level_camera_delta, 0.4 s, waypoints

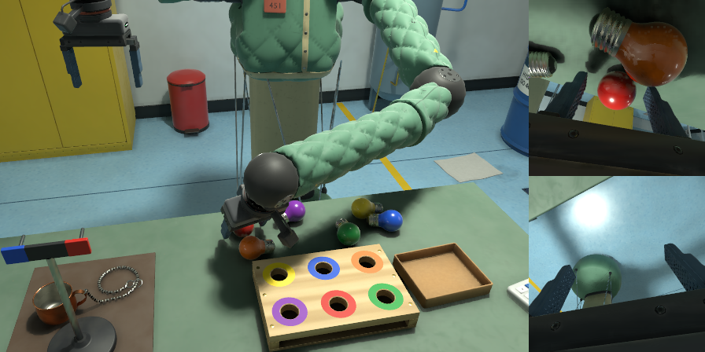R -309 319 822, 0 100 0, -100 0 0, 110. L -43 570 678, -25 85 47, -88 0 -47, 70. Camera 1396, 0 55 83, 100 0 0

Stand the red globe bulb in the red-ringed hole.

R500500500500500500500 L497504502500500500469
